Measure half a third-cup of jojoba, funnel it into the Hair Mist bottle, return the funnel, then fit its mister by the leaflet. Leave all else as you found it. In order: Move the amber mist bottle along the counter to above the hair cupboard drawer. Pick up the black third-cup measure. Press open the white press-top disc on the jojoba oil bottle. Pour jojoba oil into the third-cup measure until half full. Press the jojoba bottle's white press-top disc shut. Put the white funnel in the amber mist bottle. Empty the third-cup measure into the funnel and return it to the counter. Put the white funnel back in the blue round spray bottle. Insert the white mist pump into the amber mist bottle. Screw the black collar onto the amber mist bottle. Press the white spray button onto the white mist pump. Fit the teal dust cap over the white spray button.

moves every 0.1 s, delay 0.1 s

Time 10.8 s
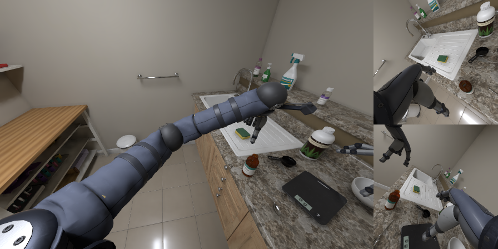C536 R622582302494591541507459591096t515488623i521606624m504606625r487607622l472604602e631556181 L567582348500600500463500407096t515512623i523394624m506394625r490460566l479461560e485569324 E522536

B500500438
B500500433
R500500499 L500500499 B500500429
B500500425
B500500422
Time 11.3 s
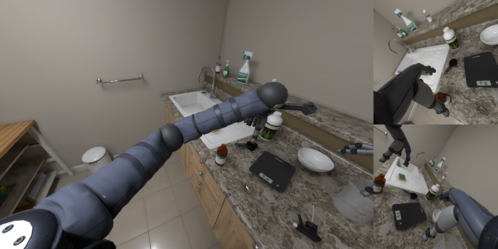C536 R622582302494591541507459591096t515488623i521606624m504606625r487607622l472604602e631555181 L567582348500600500463500407096t515512623i523394624m506394625r490460566l479461560e485569324 E522536

B500500420
B500500419
L500500500 B500500419
B500500419
R500499499 B500500419
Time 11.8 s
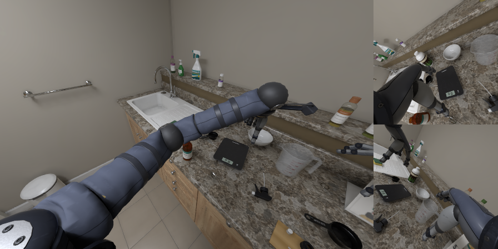C536 R622582302494591541507459591096t515488623i521606624m504606625r487607622l472604602e631555181 L568583348500600500463500407096t515512623i523394624m506394625r490460566l479461560e485569324 E522536

B500500421
B500500424
B500500427
B500500430
B500500435
